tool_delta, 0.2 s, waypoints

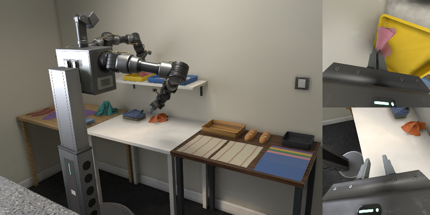R -91 597 1944, -45 70 56, 65 -17 74, 36. L -166 360 2562, 17 82 55, -47 56 -68, 3. Base. Camera 1645, -2 29 96, 100 6 0

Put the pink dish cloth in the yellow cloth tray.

R500500500 L500508498500500500497 B500500500
